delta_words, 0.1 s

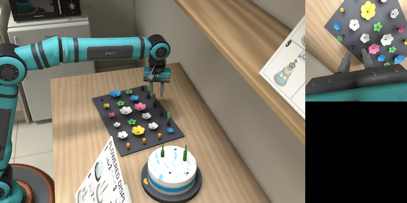R 28 821 1126, 0 100 0, -100 0 7, 32. Camera 982, 1 61 79, 100 -1 0

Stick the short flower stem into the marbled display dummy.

R left 4 down 26 away 64 ccw 9
